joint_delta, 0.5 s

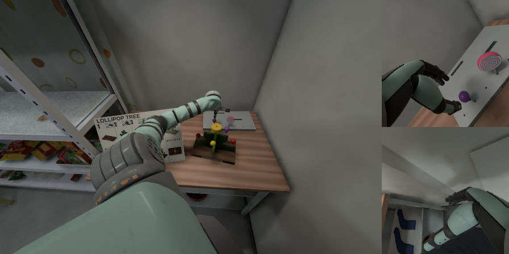R joints -56 35 -8 133 63 -24 78, 167 -224 56, 44 86 -28, 55 -50 -67, 81, tips 13 -10 103, 18 89 104, 3 90 105. L joints 24 57 -11 87 50 -85 79, 529 517 138, 8 6 -100, -75 -65 -10, 47, tips 12 -10 104, 18 -69 106, 3 -69 105. Torso joints 307. Base. Head 56 42. Camera 70 70 640, 37 61 -70, 83 -56 -5

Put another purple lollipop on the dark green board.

R500500500500500500500500 L500483484457459554482499t500500500i500501500 B500500500 E500500
